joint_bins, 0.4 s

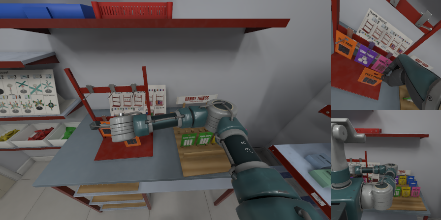R joints 86 17 -89 112 40 -98 103, 523 84 204, 18 6 -98, 97 -18 16, 0, tips 15 39 125, 16 52 126, 6 45 65, -10 42 58, -22 41 52. Torso joints 757. Base. Camera 139 -16 630, 77 -12 -63, -16 -99 0

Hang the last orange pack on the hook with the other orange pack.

131 73 129 74 132 128 130 0 128 128 128 128 128 128 128 128 128 128 128 128 128 128 128 121 128 128 128
